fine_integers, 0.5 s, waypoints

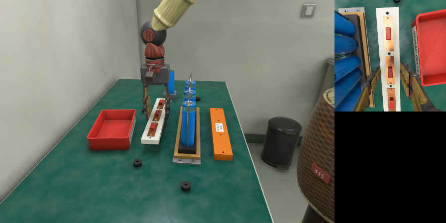R 603 -342 68, -1 0 -100, 94 -33 -1, 53. Base. Camera 725 379 444, -19 -87 -45, -98 22 -1
60336,-34166,6775,-25579,-18070,104,5297,0,0,0

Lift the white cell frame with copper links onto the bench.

60330,-34120,2797,-25618,-18098,67,4210,1,4,1
